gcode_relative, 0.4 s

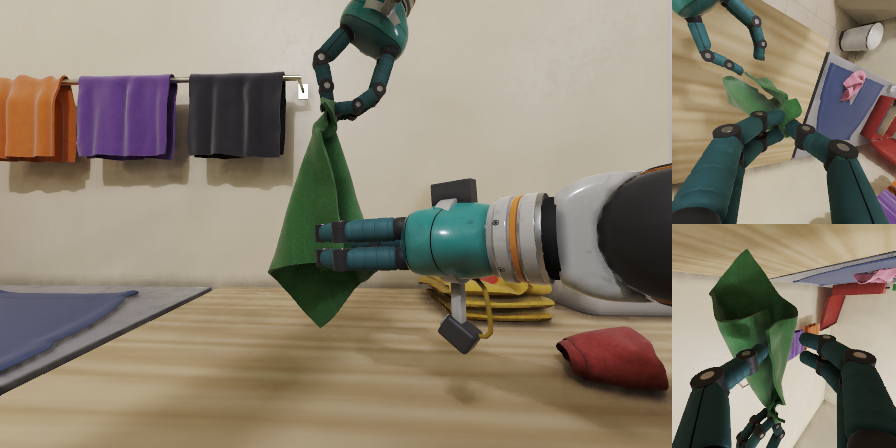R 488 28 936, 62 78 -6, -78 62 -1, 34, tips 0 -26 145, 12 25 146, -12 25 147. L 549 46 1108, -8 45 -89, -24 86 46, 0, tips 0 9 145, 12 -7 145, -12 -7 145. Base. Head 6 0. Camera 182 9 956, 100 10 0, 10 -100 0

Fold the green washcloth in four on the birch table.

T1 G91 G1 X4.1 Y-1.1 Z0.0 A0.0 B0.0 C0.0 S34.5
